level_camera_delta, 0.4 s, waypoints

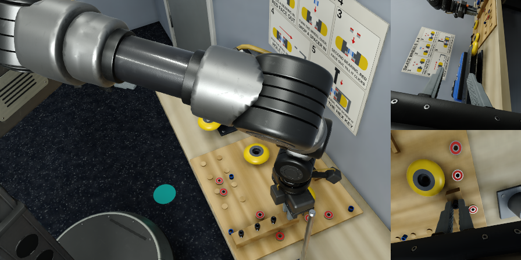R 120 810 441, 0 100 0, 28 0 -96, 12. L -296 722 876, 91 0 -41, 0 100 0, 46. Camera 1605, -10 74 66, 99 13 0

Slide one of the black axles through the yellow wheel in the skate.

R494394513500486499489 L500500500
